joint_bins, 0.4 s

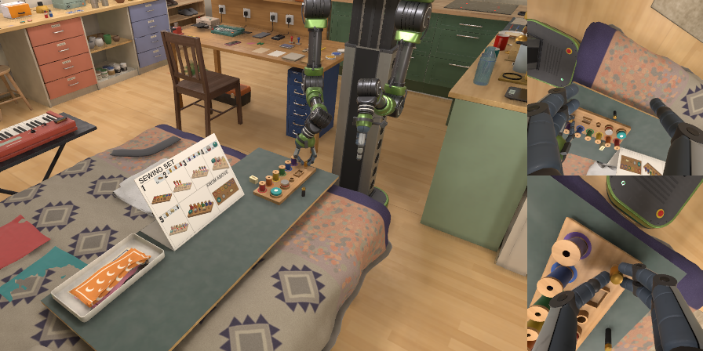R joints -34 1 93 -36 -91 -94, 436 -48 56, -4 5 -100, -60 80 7, 11, tips 0 -15 145, 12 13 147, -12 13 146. L joints -2 5 122 -14 -89 -162, 517 230 257, 1 0 -100, 94 34 1, 100, tips 0 59 146, 12 -58 146, -12 -58 146. Torso joints 615. Base. Camera 1828 671 1042, -68 -47 -56, -56 83 -1

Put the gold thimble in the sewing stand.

128 128 123 128 132 131 0 128 130 127 128 126 127 128 126 127 128 128 128 128 128 128 202 128 128 128 128 128 128 128 128 128 128 128 128 128
